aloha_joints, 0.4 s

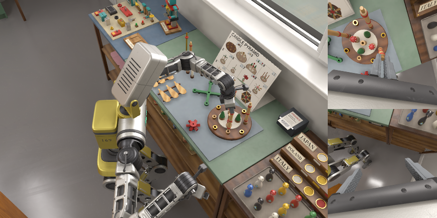R joints 100 95 -70 124 116 -97 -24, 303 -335 290, 17 30 -94, 86 -50 0, 110. L joints 92 28 -76 87 79 -96 53, 534 113 235, 26 -2 -97, -7 -100 0, 9. Torso joints 360. Base. Camera 225 -881 1508, -2 62 -78, 100 -1 -4
[1.598, 0.494, -1.335, 1.523, 1.370, -1.668, 0.922, 0.08, 1.751, 1.659, -1.223, 2.169, 2.033, -1.698, -0.425, 1.00, 0.360, 0.000, 0.000, 0.000]

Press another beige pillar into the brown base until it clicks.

[1.589, 0.496, -1.337, 1.529, 1.362, -1.660, 0.926, 0.00, 1.751, 1.659, -1.223, 2.168, 2.033, -1.698, -0.425, 1.00, 0.360, 0.000, 0.000, 0.000]
